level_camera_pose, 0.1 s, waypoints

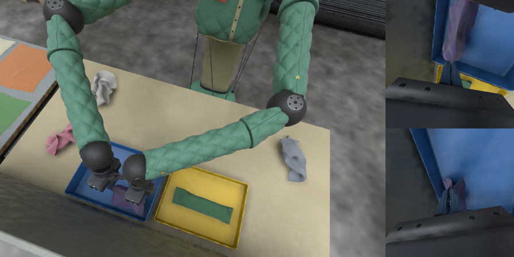R -290 718 66, -12 94 -33, 31 35 88, 5. L -165 719 25, -12 93 -34, 30 35 88, 2. Base. Camera 847, 3 92 40, 100 -4 0
R427680267488594467531535588005 L459680256488593466530535588002 B500500500

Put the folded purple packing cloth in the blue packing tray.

R429684271488593465531537588007 L460684261489593464530537588000 B500500501
